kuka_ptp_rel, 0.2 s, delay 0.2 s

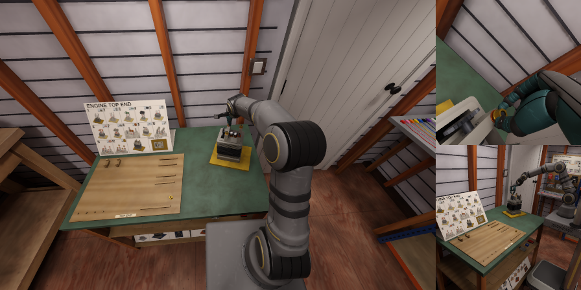R joints 1 25 10 92 -22 27 25, 600 61 229, 2 0 -100, 100 -4 2, 2, tips 10 29 104, 16 49 106, 5 38 58. Torso joints 577. Base. Camera 17 154 746, 65 -4 -76, -6 -100 0

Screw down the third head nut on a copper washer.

GRIP(5.3)
SET_thumb({thumb_x -0.6, thumb_y -13.9, thumb_z 3.7})
SET_index({index_x -2.4, index_y 15.1, index_z 3.9})
